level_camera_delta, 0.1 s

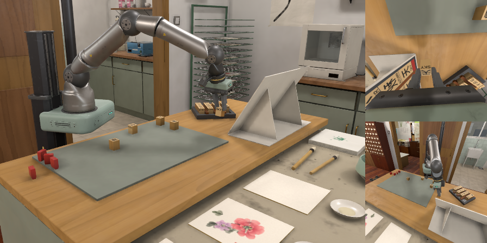R 162 352 1312, 17 96 20, -77 1 64, 27. Base. Camera 468, 0 30 95, 100 -1 0

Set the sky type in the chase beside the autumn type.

R517499557505478497473 B500500500
